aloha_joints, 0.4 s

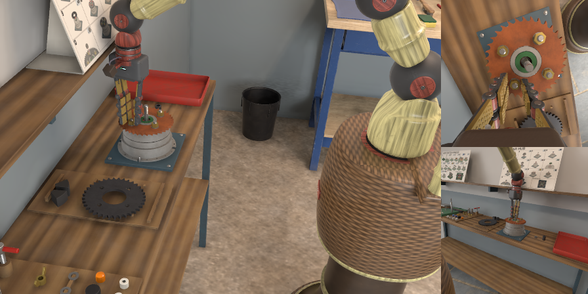R joints 2 35 24 65 2 56 104, 723 17 123, 0 0 -100, -96 28 0, 24. Torso joints 247. Base. Camera 373 1166 800, 7 -84 -54, -99 -12 6
[0.027, 0.616, 0.414, 1.143, 0.036, 0.980, 1.808, 0.18, 0.247, 0.000, 0.000, 0.000]

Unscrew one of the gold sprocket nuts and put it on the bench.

[0.028, 0.618, 0.413, 1.141, 0.041, 0.984, 1.876, 0.08, 0.247, 0.000, 0.000, 0.000]
